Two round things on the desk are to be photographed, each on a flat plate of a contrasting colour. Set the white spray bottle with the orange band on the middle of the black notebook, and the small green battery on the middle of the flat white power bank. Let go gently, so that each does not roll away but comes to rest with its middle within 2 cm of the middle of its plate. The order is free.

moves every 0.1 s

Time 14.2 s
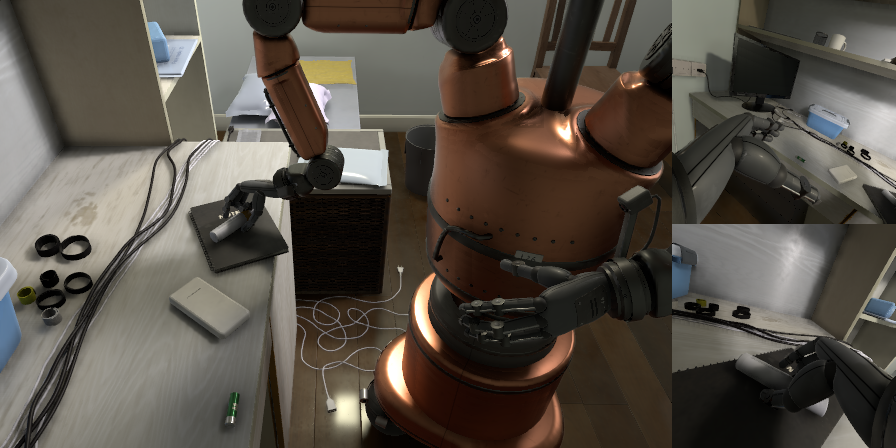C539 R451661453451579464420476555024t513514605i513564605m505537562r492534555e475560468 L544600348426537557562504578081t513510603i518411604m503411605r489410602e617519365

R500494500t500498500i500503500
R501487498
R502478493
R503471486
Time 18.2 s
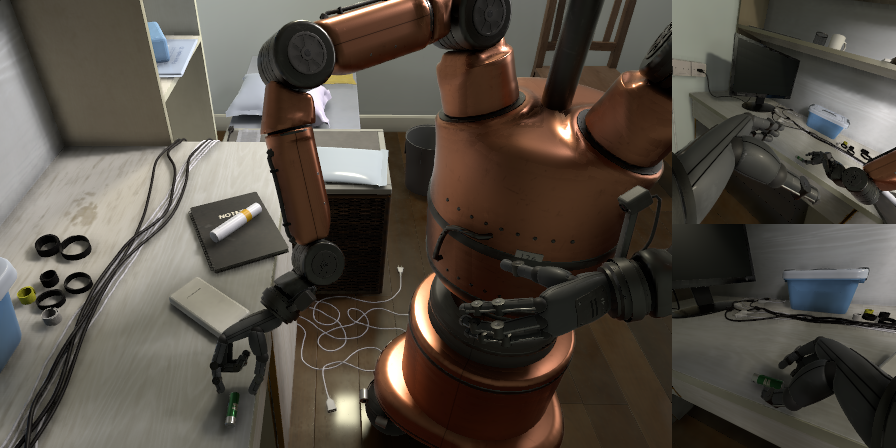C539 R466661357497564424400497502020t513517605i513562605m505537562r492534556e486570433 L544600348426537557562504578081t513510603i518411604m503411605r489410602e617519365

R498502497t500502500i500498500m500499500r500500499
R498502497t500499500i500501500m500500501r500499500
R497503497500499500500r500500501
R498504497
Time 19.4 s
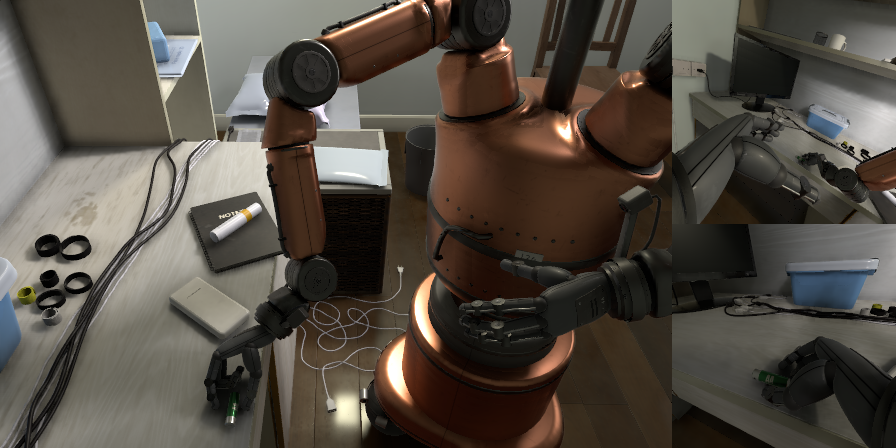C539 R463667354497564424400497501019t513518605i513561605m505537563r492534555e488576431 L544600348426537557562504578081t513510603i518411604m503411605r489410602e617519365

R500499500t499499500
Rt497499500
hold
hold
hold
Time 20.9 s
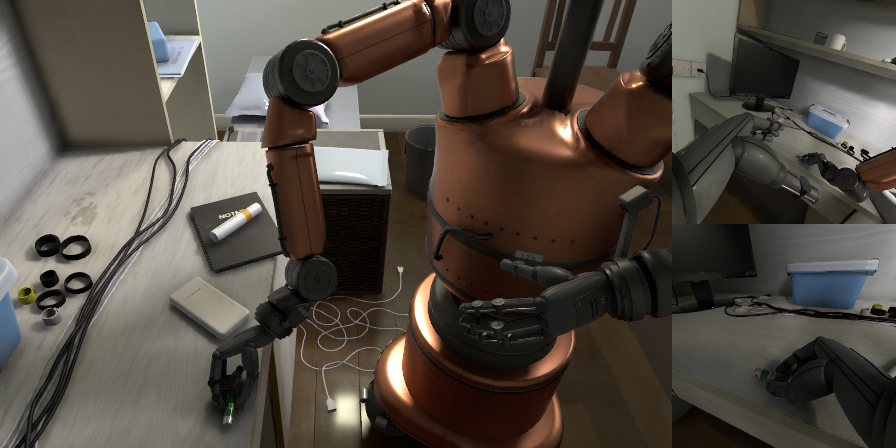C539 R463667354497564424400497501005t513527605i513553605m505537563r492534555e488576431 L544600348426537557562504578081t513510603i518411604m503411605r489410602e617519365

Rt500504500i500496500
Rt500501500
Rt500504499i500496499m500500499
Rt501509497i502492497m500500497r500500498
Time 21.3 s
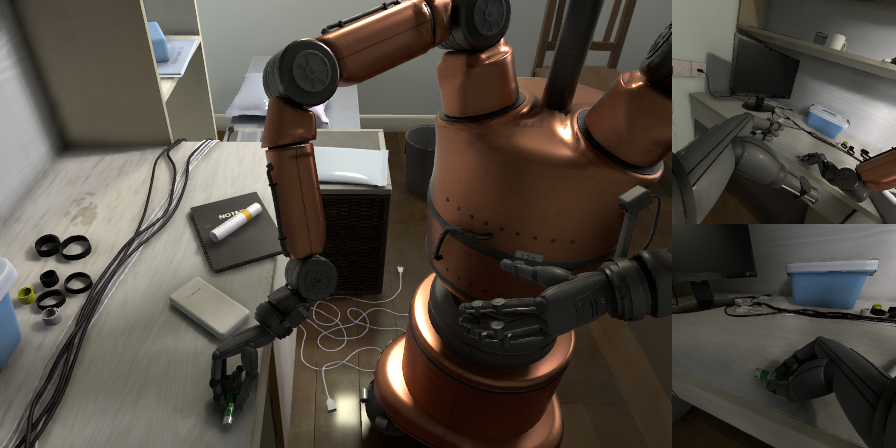C539 R463666354497564424400497501004t513528605i513552606m505537563r492534555e488576431 L544600348426537557562504578081t513510603i518411604m503411605r489410602e617519365

Rt501513496i502489496
Rt501512496m500500497r500500497
Rt501512496i501489496m500500497
Rr500500498
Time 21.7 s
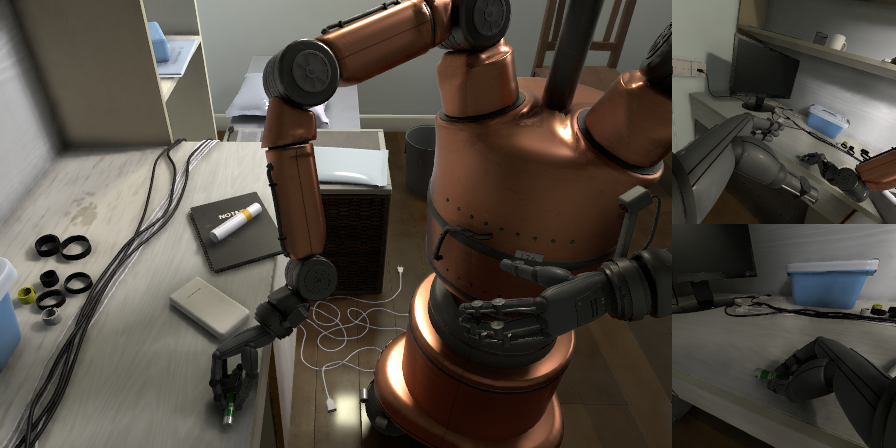C539 R463666354497564424400497501002t513529604i513551605m506537558r492534552e488576431 L544600348426537557562504578081t513510603i518411604m503411605r489410602e617519365

Rm500500497r500500498
R500499501r500500498
R500495501
R500490501m500500498r500500498
R499482504
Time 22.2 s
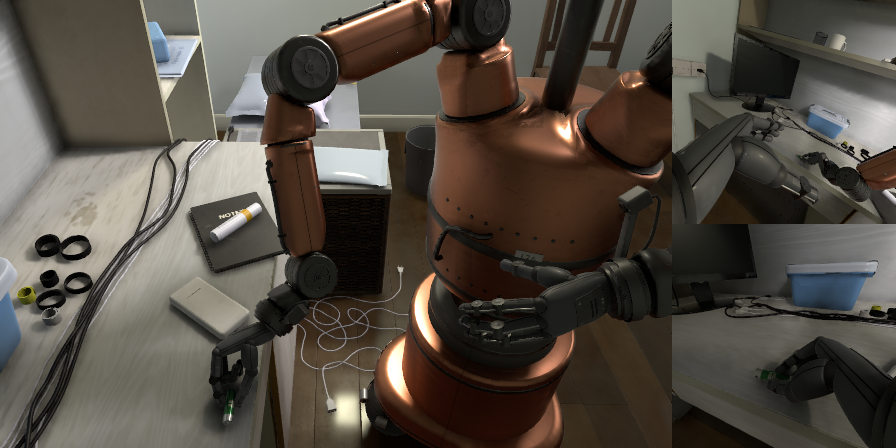C539 R463665355497564424400497501002t513529604i513551605m506537556r492534550e487574432 L544600348426537557562504578081t513510603i518411604m503411605r489410602e617519365

R498475509500501500500
R493473520500503501500m500500498r500501498
R489475531500505501500
R485482541500505500500
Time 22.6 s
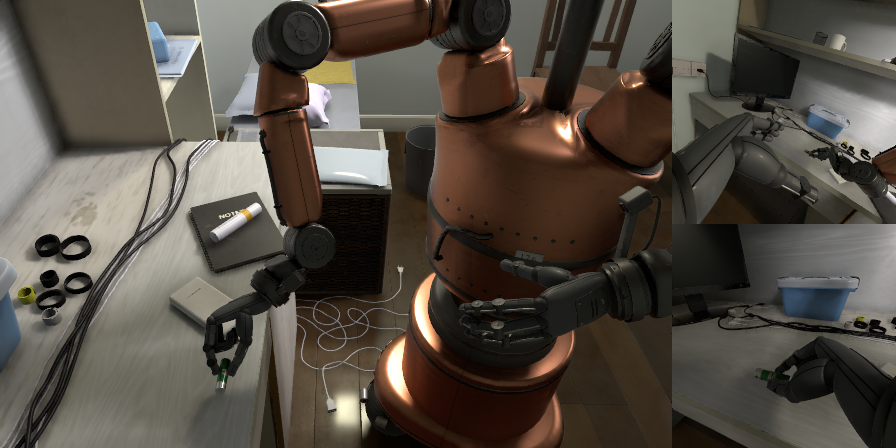C539 R461654363493564424400496505002t513529604i513551605m506537554r492535548e484563437 L544600348426537557562504578081t513510603i518411604m503411605r489410602e617519365

R483488548500505500500
R482494550500505500500t502512496m500501499r500501499
R483499548500505500500
R484503544499505500500
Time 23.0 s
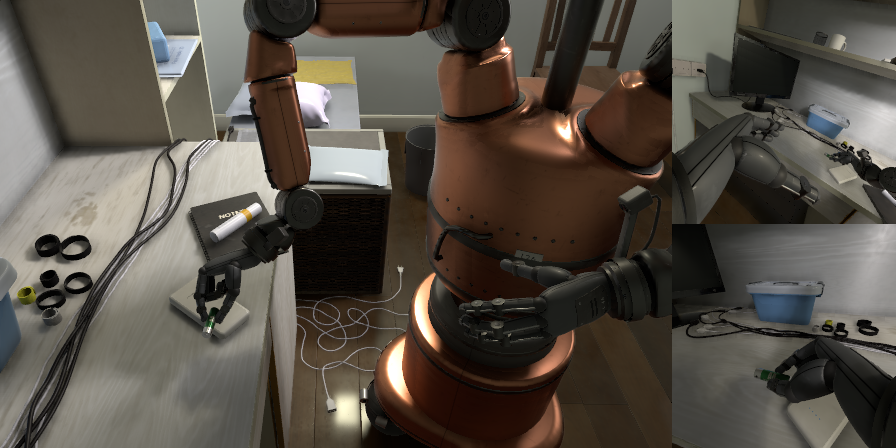C539 R453651384488565425401496513002t513529604i513551605m506538553r492536547e479556450 L544600348426537557562504578081t513510603i518411604m503411605r489410602e617519365

R486505539499505500500
R488508534500504500500
R490510527500503500500
R493512519
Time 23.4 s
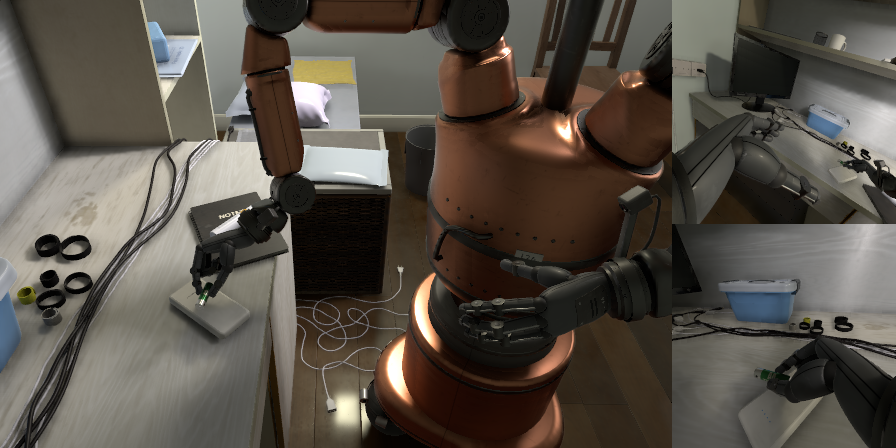C539 R448653398484564425402496518003t513529604i513551605m506538553r492536547e476558459 L544600348426537557562504578081t513510603i518411604m503411605r489410602e617519365

R496513512
R498511507
R499507503
R500504500
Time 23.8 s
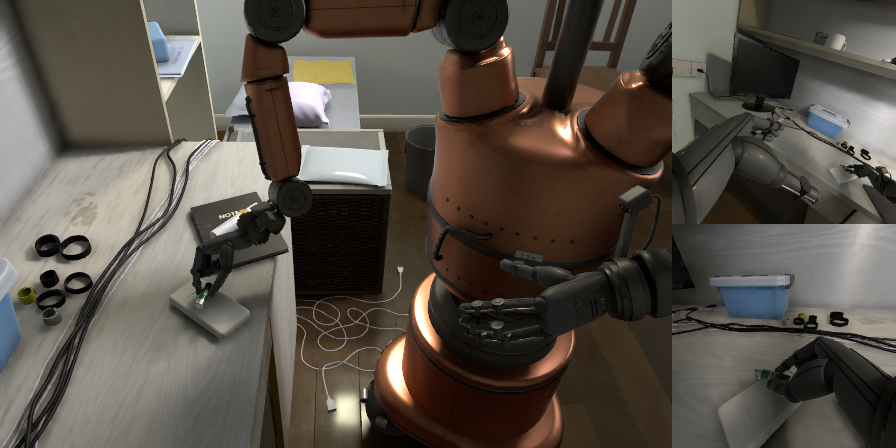C539 R446659402483564425402496519003t513529604i513551605m506538553r492536547e476562460 L544600348426537557562504578081t513510603i518411604m503411605r489410602e617519365

hold
hold
R500499500
hold
R500501500
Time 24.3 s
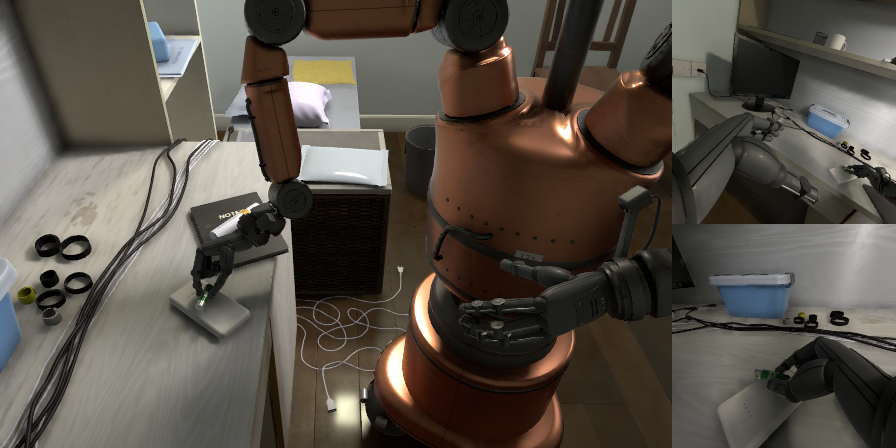C539 R446659402483564425402496519003t513529604i513551605m506538553r492536547e476562460 L544600348426537557562504578081t513510603i518411604m503411605r489410602e617519365

R501503500
R501505501
R500505501
R500504500
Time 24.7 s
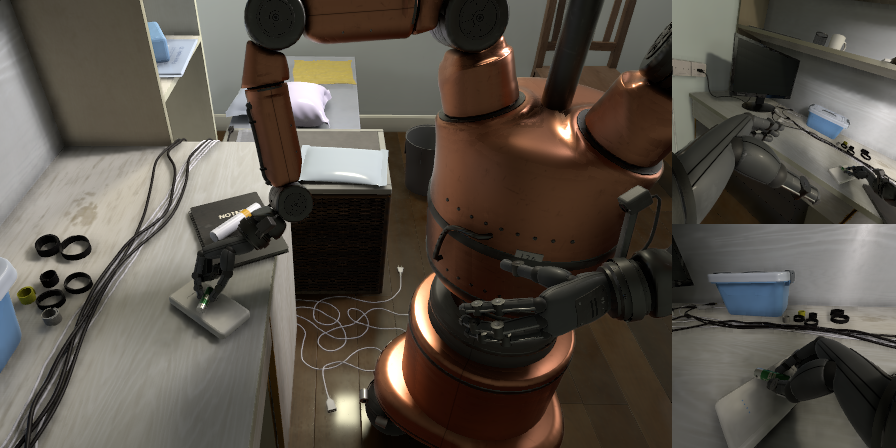C539 R446661402483564425402496519003t513529604i513551605m506538553r492536547e476564460 L544600348426537557562504578081t513510603i518411604m503411605r489410602e617519365

R501504500
R501505500
R500505500
R500499500
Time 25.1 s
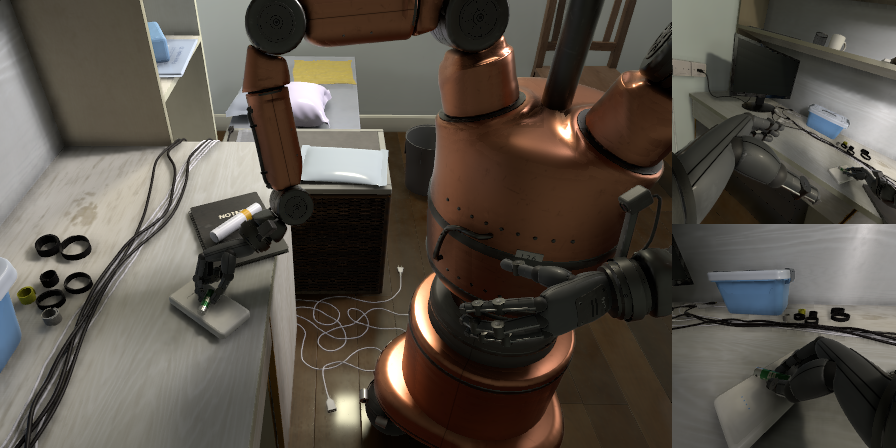C539 R447663402483564425402496519003t514529604i513551605m506538553r492536547e476566460 L544600348426537557562504578081t513510603i518411604m503411605r489410602e617519365

hold
hold
hold
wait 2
Rt501510497i502491497
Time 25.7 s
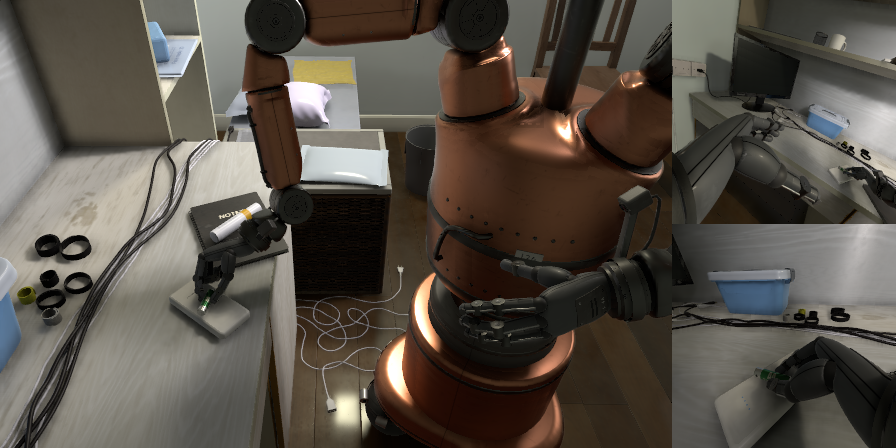C539 R447662402483564425402496519003t513529604i513551605m506538553r492536547e476565460 L544600348426537557562504578081t513510603i518411604m503411605r489410602e617519365

Rt500504499i500496499
Rt500499500i500501500
Rt500497500i499503500
Rt500495500i500505500
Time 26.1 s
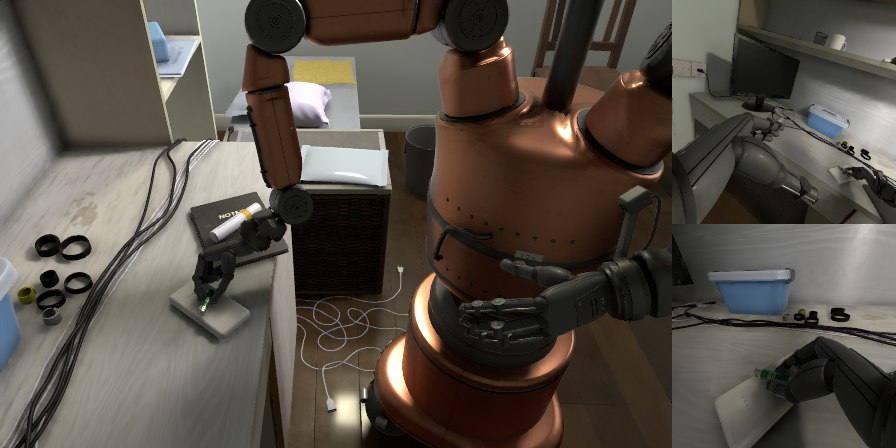C539 R447662402483564425402496519005t513528605i513552605m506538552r492536547e476565460 L544600348426537557562504578081t513510603i518411604m503411605r489410602e617519365

Rt500491500i500508500m500498503r500499503
Rt500493500i500505500m500499503r500498505
Ri500503500m500499507r500498507
Rm500499506
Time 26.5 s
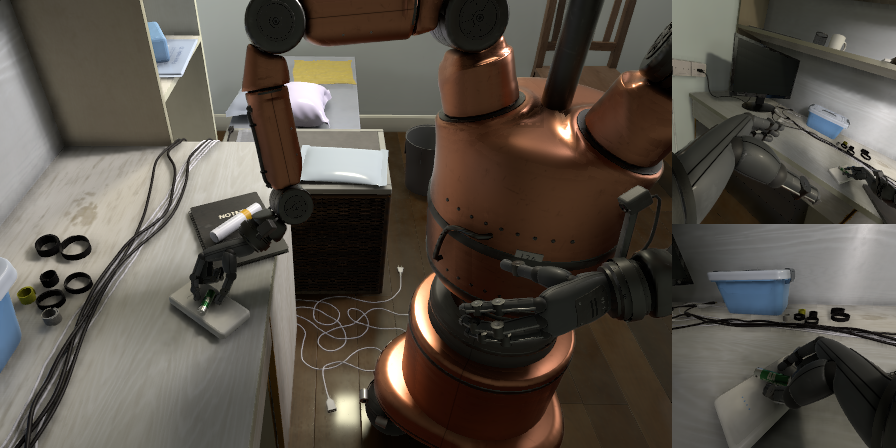C539 R447662402483564425402496519015t513520605i513559605m506537556r492534551e476565460 L544600348426537557562504578081t513510603i518411604m503411605r489410602e617519365

Rm499500505r500500504
Rm499500504
Rm500500502
hold
Rt500496500i500504500
R500497501t500492500i500507500
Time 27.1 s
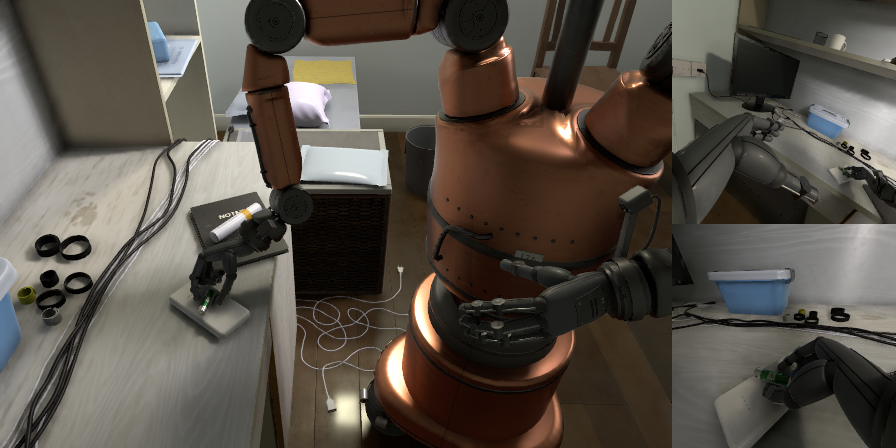C539 R447662402483564425402496519016t513519605i513560605m506536562r492534555e476565460 L544600348426537557562504578081t513510603i518411604m503411605r489410602e617519365

R500493502i500507500
R501487503
R503481504t500498500
R505475509
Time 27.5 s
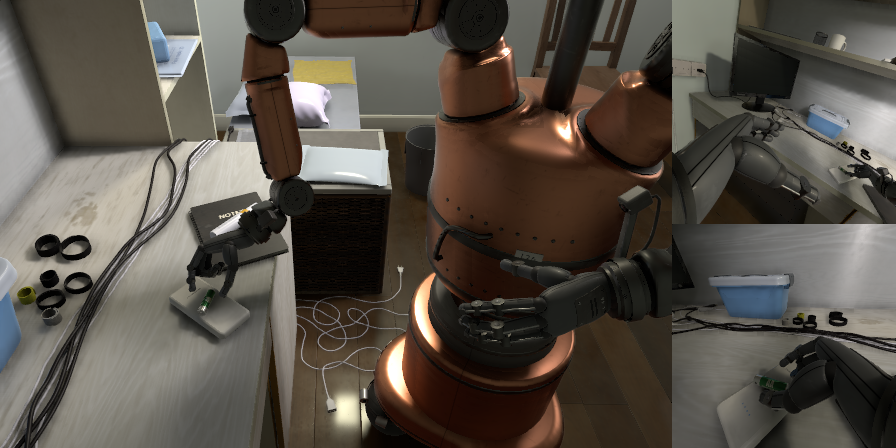C539 R447658403483564425402496519026t513512605i513566605m506536562r492534555e476560461 L544600348426537557562504578081t513510603i518411604m503411605r489410602e617519365

R509471515
R513472519
R516477521
R517482520
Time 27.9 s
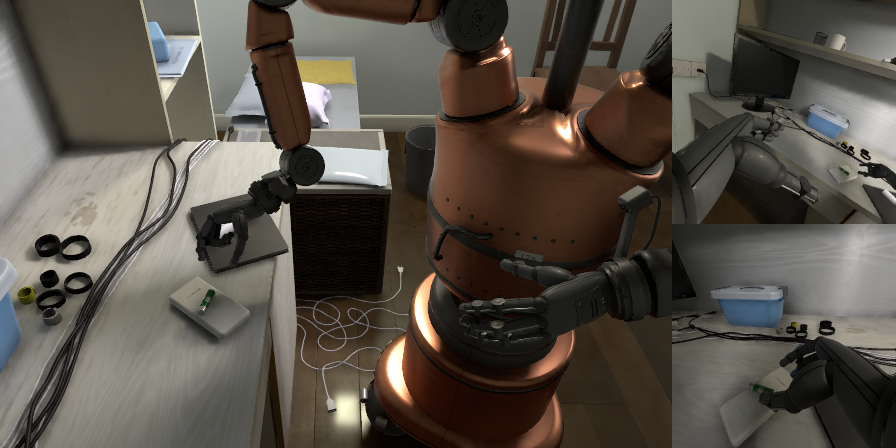C539 R452646411483564425402496519027t513512605i513566605m506536562r492534555e477548467 L544600348426537557562504578081t513510603i518411604m503411605r489410602e617519365

R516486518
R513490515
R510492511
R507495508
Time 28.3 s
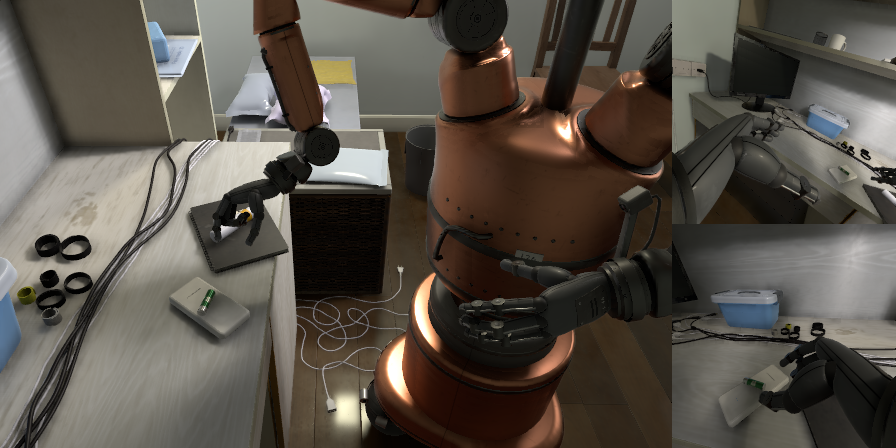C539 R458641417483564425402496519027t513512605i513566605m506536562r492534555e478543471 L544600348426537557562504578081t513510603i518411604m503411605r489410602e617519365

R505497506
hold
R501499501
hold
